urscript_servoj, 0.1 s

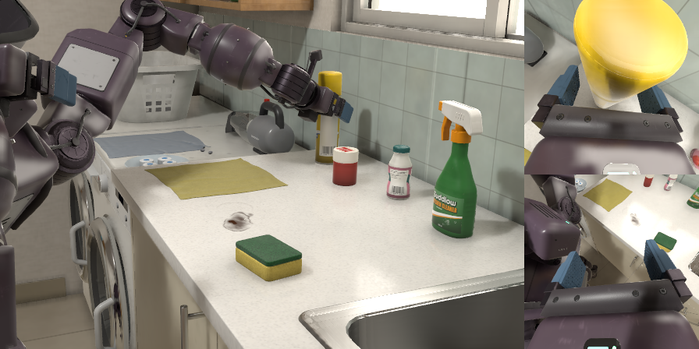R joints 113 44 3 140 -74 86 22, 457 -57 1188, -1 92 -40, 99 7 14, 94. L joints 73 137 -57 102 -125 58 -79, 610 765 1036, 26 85 -47, 95 -30 -1, 93. Torso joints 49. Camera 1045 -734 1330, -36 89 -28, 93 38 1
servoj([1.9722, 0.7712, 0.0504, 2.4444, -1.2916, 1.5052, 0.3777]) # right
rq_move(0) # right
servoj([1.2713, 2.3836, -0.9912, 1.7738, -2.1793, 1.0096, -1.3866]) # left
rq_move(2) # left
set_torso([0.049])

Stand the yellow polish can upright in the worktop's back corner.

servoj([1.9722, 0.7721, 0.0532, 2.4453, -1.2894, 1.5055, 0.3783]) # right
servoj([1.2748, 2.4143, -0.9722, 1.8175, -2.1625, 1.0342, -1.3814]) # left
